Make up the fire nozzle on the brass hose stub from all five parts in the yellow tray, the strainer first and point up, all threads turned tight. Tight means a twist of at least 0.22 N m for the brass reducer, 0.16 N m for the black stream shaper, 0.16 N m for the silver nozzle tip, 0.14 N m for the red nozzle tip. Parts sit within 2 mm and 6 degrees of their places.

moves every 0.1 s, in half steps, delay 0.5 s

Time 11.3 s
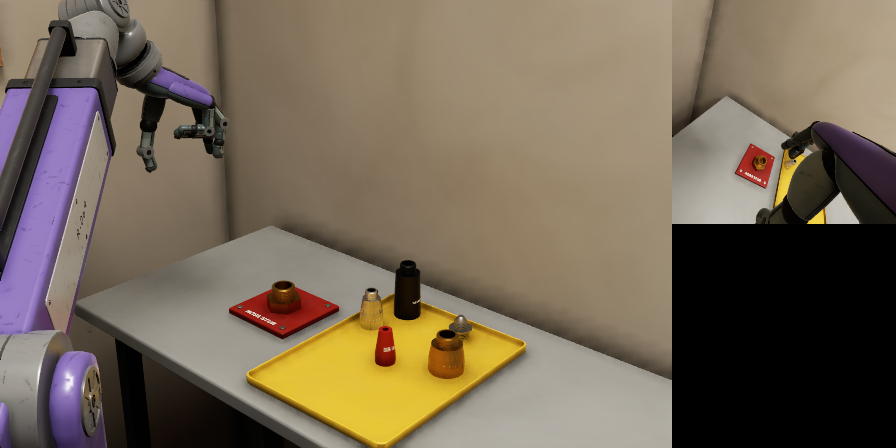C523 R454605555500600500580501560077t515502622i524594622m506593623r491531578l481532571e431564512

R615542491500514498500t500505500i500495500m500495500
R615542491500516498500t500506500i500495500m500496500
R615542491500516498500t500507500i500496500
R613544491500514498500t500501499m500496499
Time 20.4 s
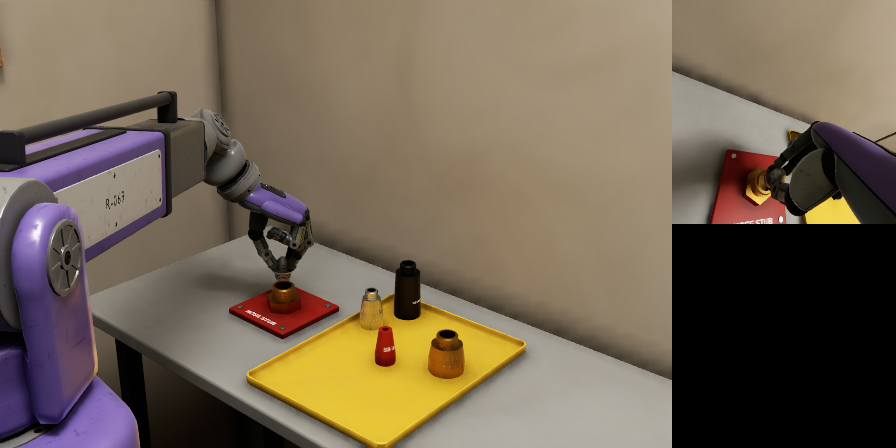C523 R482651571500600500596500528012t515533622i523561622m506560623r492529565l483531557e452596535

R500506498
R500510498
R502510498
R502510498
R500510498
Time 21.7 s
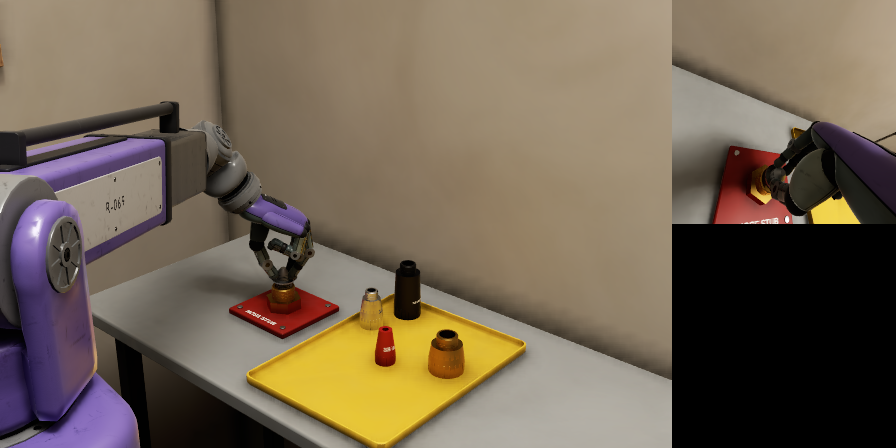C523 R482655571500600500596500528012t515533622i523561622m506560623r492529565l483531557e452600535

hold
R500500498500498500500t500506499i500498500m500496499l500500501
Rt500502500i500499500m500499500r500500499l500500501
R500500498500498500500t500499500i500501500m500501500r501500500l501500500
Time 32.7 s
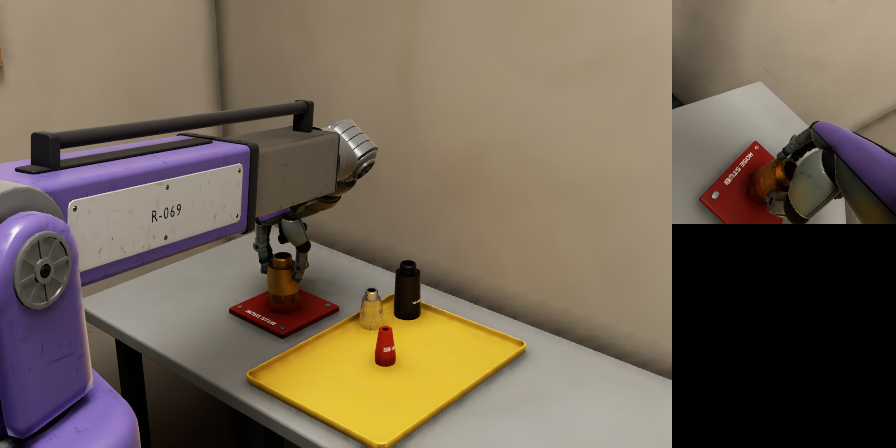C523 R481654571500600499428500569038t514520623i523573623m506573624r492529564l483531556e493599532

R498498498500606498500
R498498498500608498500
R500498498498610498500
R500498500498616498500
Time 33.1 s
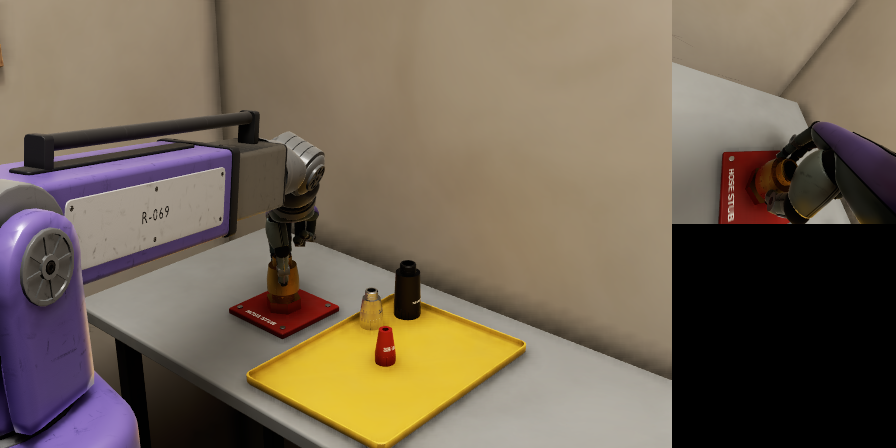C523 R481654571499600499490501599038t514520623i523574623m506573624r492529564l483531556e477599521

R500498500498616498500
R500498498498618498500
R502498498498618500500
R502498498498618500500
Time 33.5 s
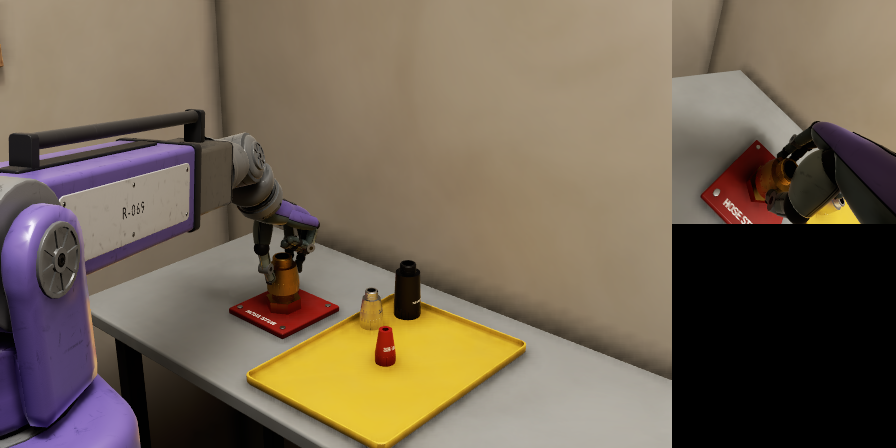C523 R481655571499600500567501574038t514521623i523574623m506574624r492529564l483531556e460599524

R502498498498618500500
R500498498498620502500
R500498498498608502500
R500498498498590502500
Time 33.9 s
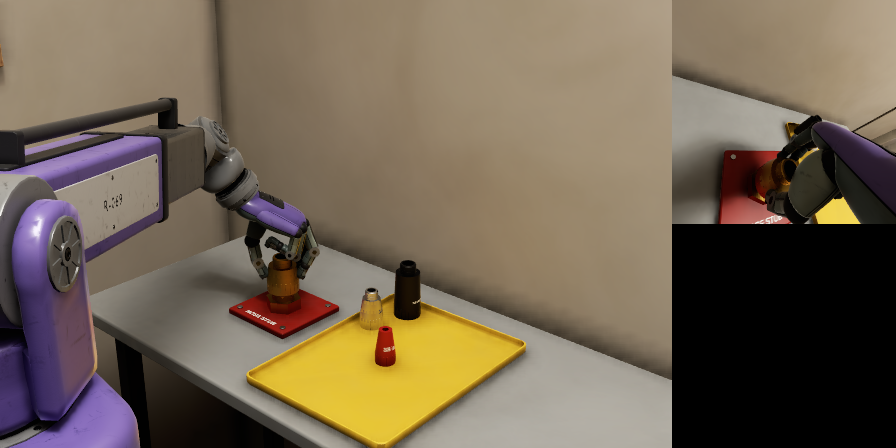C523 R482655571499600501600501504038t515520623i523574623m506574624r492529564l483531556e451599541

R500498498498562502500
R500496498498532502500
hold
hold
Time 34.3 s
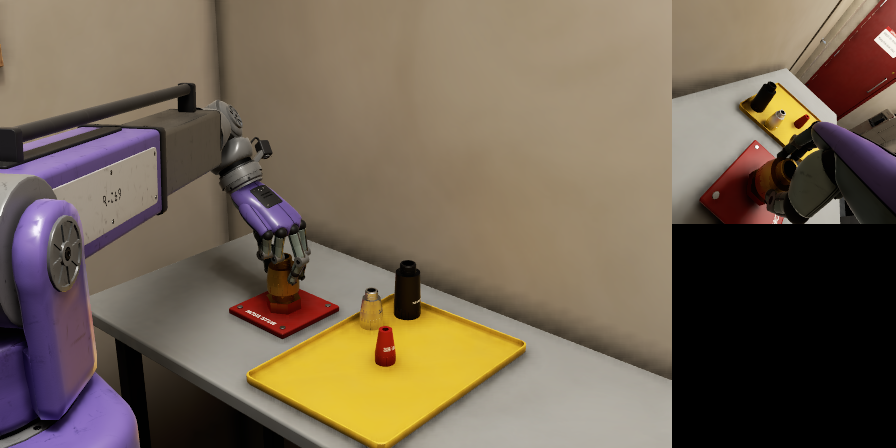C523 R482655571500600501578500437038t515520623i523574623m506573624r492529564l483531556e456600563

R500500496t500516496i500498500m500486496r500500499
R500500498502494500500t500505499i500499500m500495499
R500498498502472500500t500499500i500501500m500501500r499500500l499500500
R500500498502444500500r499500500l500500499
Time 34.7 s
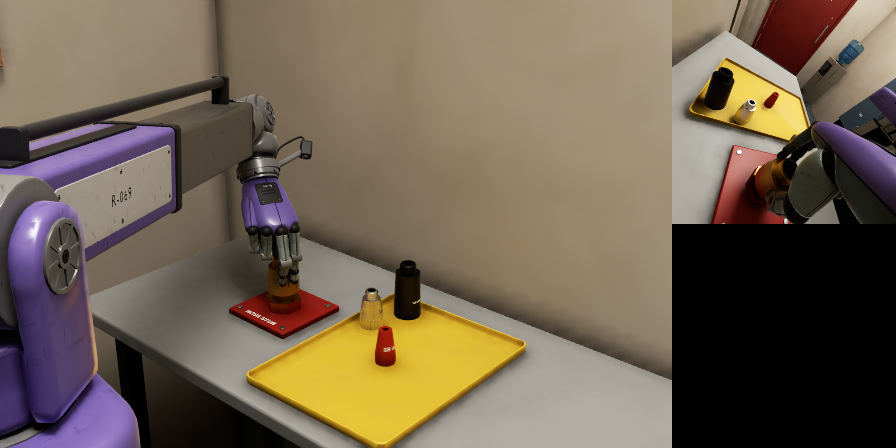C523 R482655571500600500532500405038t515520623i523574623m506573624r492529564l483531556e464600571

R500500498500416500500i500501500m500501500r500500499l501500500
R500500500500396500500t499500500i500501500m500501500r501500500l501500500
R498498500500384498500t499498500i500503500m500503500
R498498498502380498500t499495499i500506500m500507499r500500503l500500502
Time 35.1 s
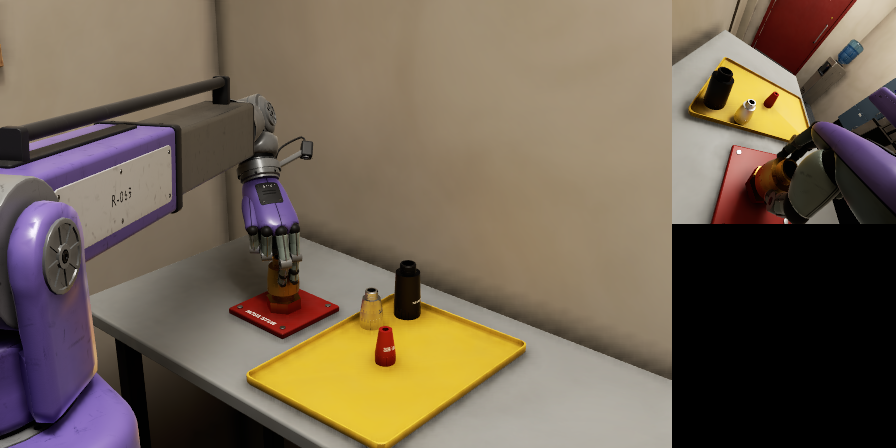C523 R482655571500600500535500406040t515519623i523574623m506574624r492529564l483531556e464600571

R498498498502380498500t500491499i500509500m501509499r499501506l500500509
R498500498502380500500t500494499i500506500m501506499l500500511
R498500498502382500500t500497500l500500506
R498500496504382500500t500501500r500500505l500500505
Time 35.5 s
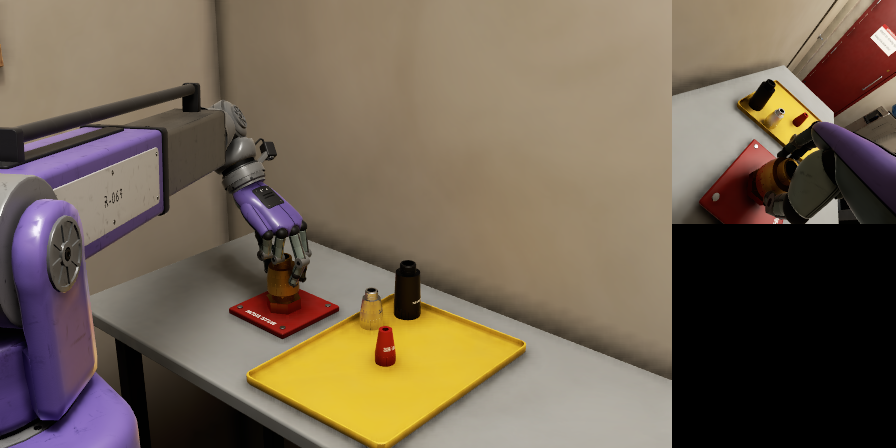C523 R482655571499600499582500443043t515518623i523576623m505576624r492529564l483531555e455600562

R498498496504386500500m500499500r500500505l500500505
R500498496504390500500i501499500
R500498496504394500500r500501503
R502498496504396500500l500501502
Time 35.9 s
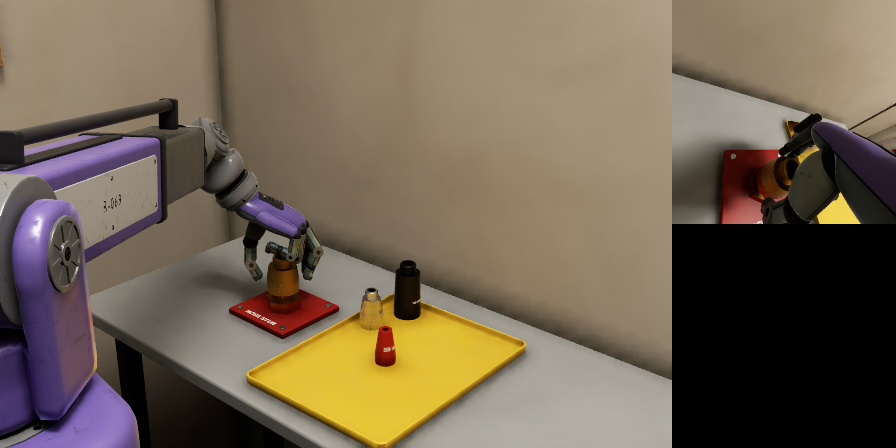C523 R481656571499600499598501522059t515510622i523584623m506584623r492530571l483531563e451600541

R502498498502396502500r500501501
R502498498502392502500
R502498498502388504500l500501501
R502498498502382504500l500501501
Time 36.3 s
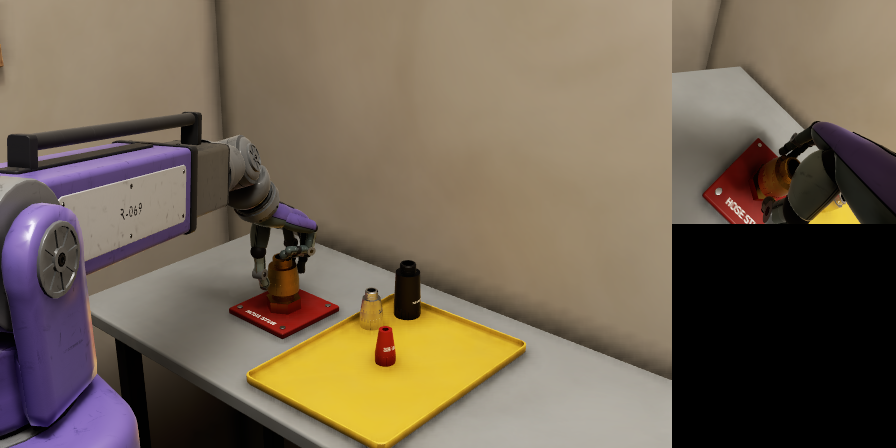C523 R481656571500600499553501585057t515512622i524584623m506584623r492530577l482531568e461600524

R502498498502382504500
R502498498502380504500
R502498498500382502500
R502498498498382502500
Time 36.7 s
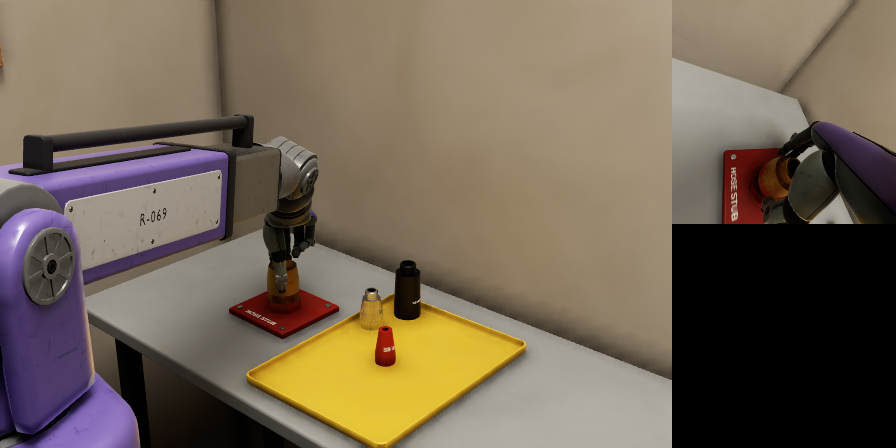C523 R481656571501600499483501598056t515512622i524583623m506584623r492531578l482531569e477600521

R502498498498382502500
R502498498498380502500
R502498498498388502500
R502498498498408502500
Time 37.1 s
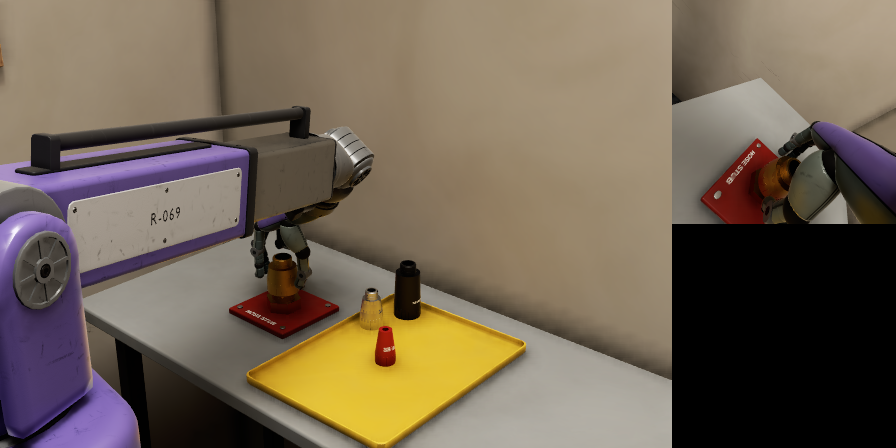C523 R481657571501600501416501554056t515512622i524583623m506584623r492531578l482532570e493601533

R500498498498436500500
R500496498498466500500
hold
hold
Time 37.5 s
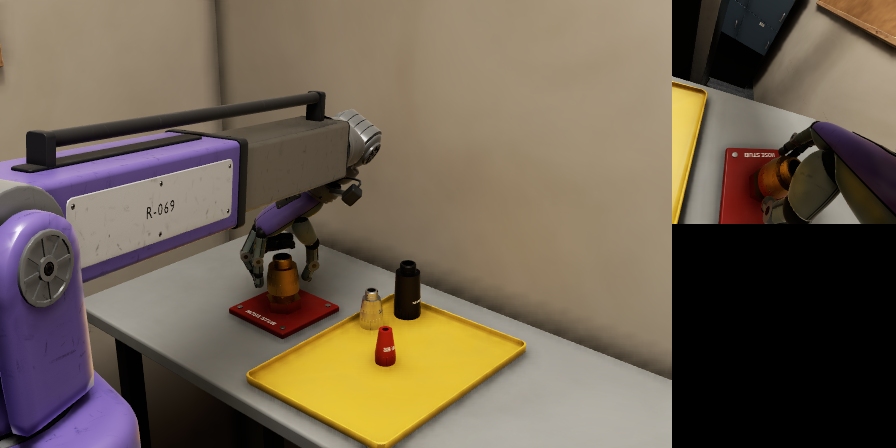C523 R481657570501600501403501475056t515512622i524583623m506584623r492531578l482532570e498602555

hold
Rt500503500i500499500m500497500
R500498498t500505500i500497500m500495500
Rm500495500
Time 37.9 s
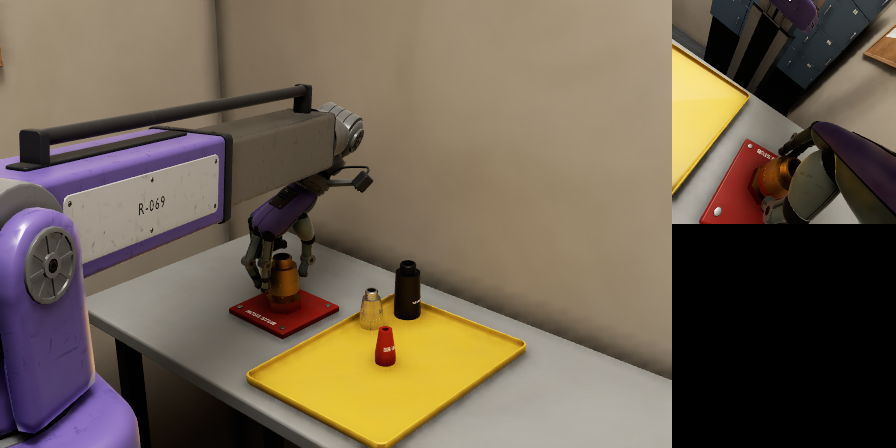C523 R482657570500600501419500441056t515512622i524583623m506584623r492531578l482532570e493602566

Ri500497500m500494500
Ri500497500m500494500
Rt500502500i500497500m500494500
Rt500497500i500497500m500497500
Ri500495500m500500499
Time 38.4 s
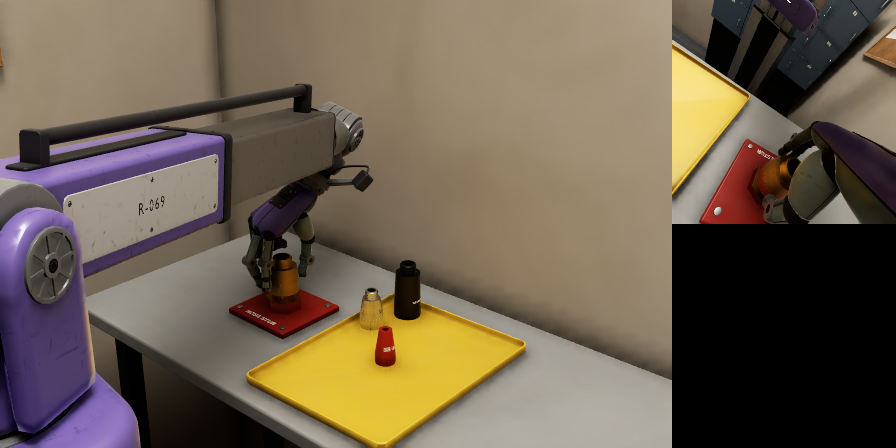C523 R482657570500600500419500441051t515515622i524581623m506580623r492531578l482532570e493602566

Ri500494500
Ri500493500
Rt500502500i499497500m500498500
Rt500509499i499494499m500495499r500499498l501500499
Rt501516497i499491498m500492498r500499496l501499496
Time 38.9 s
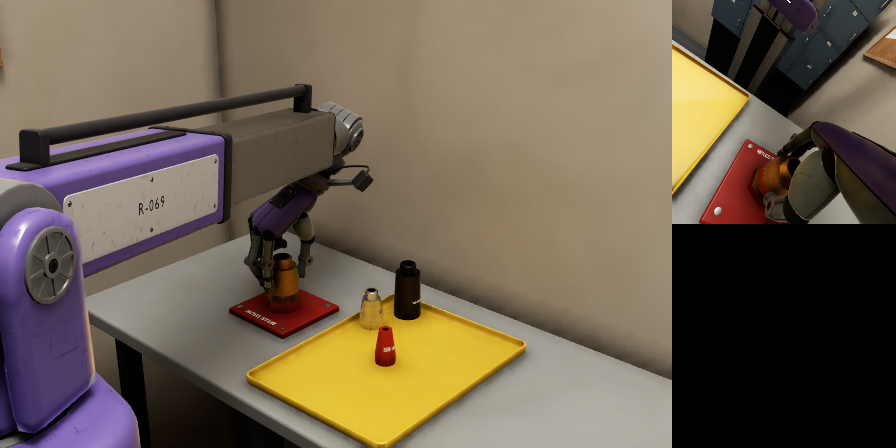C523 R482657570500600500419500441045t515516622i524578623m506575624r492531578l482532570e493602566

Rt501518496i499489498m500491497l502499496
R500498498500512500500t501518496i499488498m500489497r500499496l502499496
R500498498500538500500r500499496l502500496
R500498498500570500500t502517497i498488498r500499496l501499496
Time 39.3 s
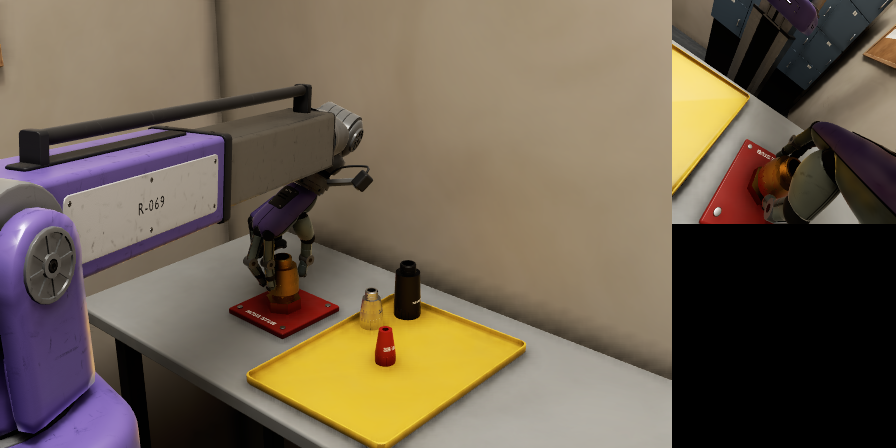C523 R481657570500600500419500441045t515514622i524574623m506575623r492531578l482532570e493602566

R498498498500596500500m499490498r500499496l501499496
R500498498500612500500r500499496l500499496
R500498498502618500500
R500498498502620500500t503517496r500499496
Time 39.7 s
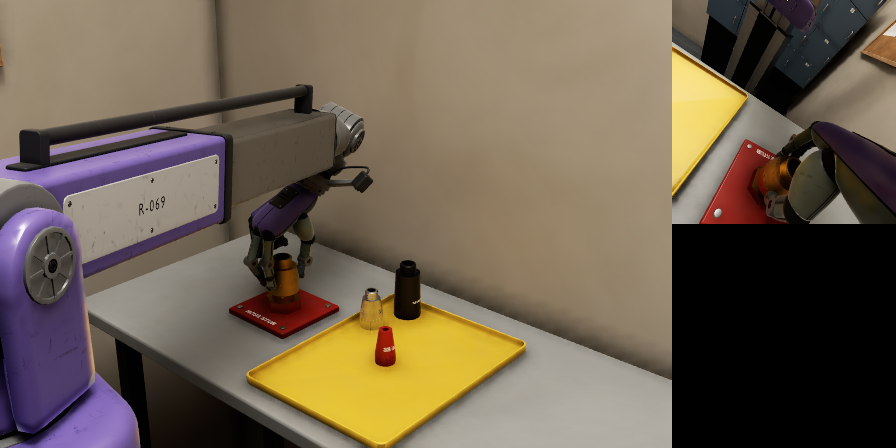C523 R481657570500600500416500445041t514517622i524573623m507574622r492530574l483531565e493602566

R500498498502620500500r500499496l500501498
R500498498502620500500
R500498498502620498500
R500498498502618498500r500500497
